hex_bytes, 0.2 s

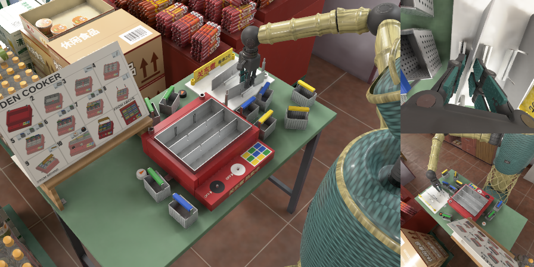R 204 1174 1349, 0 100 0, -59 0 81, 18. Base. Camera 1233, 0 75 66, 100 0 0

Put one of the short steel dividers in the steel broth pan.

8008008007F481781EFFF800800800
